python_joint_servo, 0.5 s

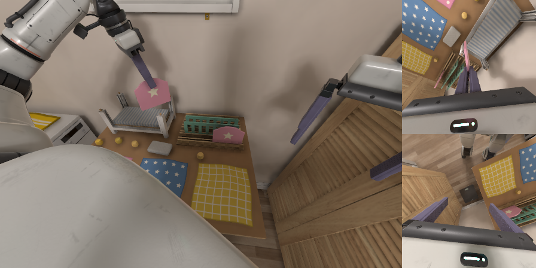R joints 113 21 -87 90 -68 101 -108, 431 -61 253, 0 1 -100, 0 100 1, 128. L joints 136 87 -105 98 99 -105 -3, 397 492 253, 25 -8 -96, 27 96 -1, 5. Torso joints 393. Base. Head 38 45. Camera 134 50 476, 55 43 -71, 62 -79 0
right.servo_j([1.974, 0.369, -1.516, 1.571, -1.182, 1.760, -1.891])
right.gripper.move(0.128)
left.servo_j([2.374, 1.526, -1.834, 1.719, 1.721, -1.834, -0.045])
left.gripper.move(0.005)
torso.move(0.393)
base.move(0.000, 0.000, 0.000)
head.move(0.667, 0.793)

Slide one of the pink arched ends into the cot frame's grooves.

left.servo_j([2.369, 1.596, -1.772, 1.633, 1.587, -1.903, 0.008])
left.gripper.move(0.000)
